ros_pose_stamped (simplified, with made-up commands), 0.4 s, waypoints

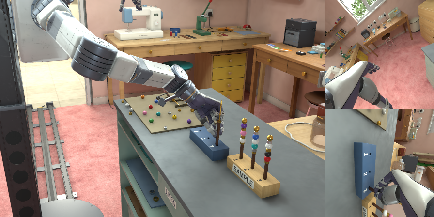R 517 -524 83, 12 -73 -67, 89 38 -25, 0, tips 15 39 124, 24 50 125, 6 56 125, -10 42 59, -22 40 55. L 500 375 385, 0 0 -100, -96 -29 0, 96, tips 15 12 123, 21 -106 124, 4 -106 125, -13 -107 122, -28 -104 102. Base. Camera -22 -1452 591, 33 87 -37, 93 -36 0
right_pose: {position: {x: 0.5173, y: -0.5243, z: 0.0833}, orientation: {x: 0.464, y: 0.788, z: -0.310, w: 0.260}}
right_gripper: {position: 0.0000}
right_thumb: {thumb_x: 0.0151, thumb_y: 0.0389, thumb_z: 0.1245}
right_index: {index_x: 0.0235, index_y: 0.0497, index_z: 0.1250}
right_middle: {middle_x: 0.0061, middle_y: 0.0555, middle_z: 0.1253}
right_ring: {ring_x: -0.0098, ring_y: 0.0417, ring_z: 0.0595}
right_little: {little_x: -0.0216, little_y: 0.0401, little_z: 0.0546}
left_pose: {position: {x: 0.4999, y: 0.3750, z: 0.3849}, orientation: {x: 0.802, y: -0.597, z: 0.000, w: 0.001}}
left_gripper: {position: 0.0960}
left_thumb: {thumb_x: 0.0150, thumb_y: 0.0120, thumb_z: 0.1231}
left_index: {index_x: 0.0211, index_y: -0.1057, index_z: 0.1242}
left_middle: {middle_x: 0.0040, middle_y: -0.1062, middle_z: 0.1253}
left_ring: {ring_x: -0.0126, ring_y: -0.1069, ring_z: 0.1215}
left_little: {little_x: -0.0282, little_y: -0.1044, little_z: 0.1022}
base: {forward: 0.0000, left: 0.0000, turn_left: 0.000}

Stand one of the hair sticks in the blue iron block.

right_pose: {position: {x: 0.5173, y: -0.5243, z: 0.0713}, orientation: {x: 0.469, y: 0.785, z: -0.309, w: 0.261}}
right_thumb: {thumb_x: 0.0155, thumb_y: 0.0428, thumb_z: 0.1235}
right_index: {index_x: 0.0233, index_y: 0.0490, index_z: 0.1248}
right_middle: {middle_x: 0.0060, middle_y: 0.0534, middle_z: 0.1241}
right_ring: {ring_x: -0.0099, ring_y: 0.0414, ring_z: 0.0596}
right_little: {little_x: -0.0212, little_y: 0.0396, little_z: 0.0549}
left_pose: {position: {x: 0.4992, y: 0.3744, z: 0.3845}, orientation: {x: 0.801, y: -0.598, z: 0.001, w: 0.001}}
